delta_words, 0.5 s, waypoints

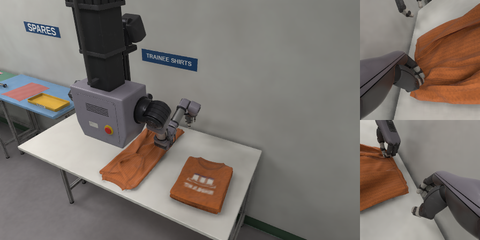R 78 993 1514, 0 100 0, -13 0 99, 37, tips 15 21 124, 23 73 125, 5 73 125, -13 74 122, -34 74 109. L -160 1083 1649, 0 100 0, -100 0 5, 0, tips 15 -46 122, 21 -57 125, 5 -57 124, -11 -53 121, -30 -54 110. Base. Camera 1900, 1 53 85, 100 -2 0

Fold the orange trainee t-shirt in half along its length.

R left 1 down 1 near 1 close 1t500500500i500500500m500500500r500500500l500500500 L up 14 tipaway 0t503479489i499515494m500506498r500500500l500500500 B500500500
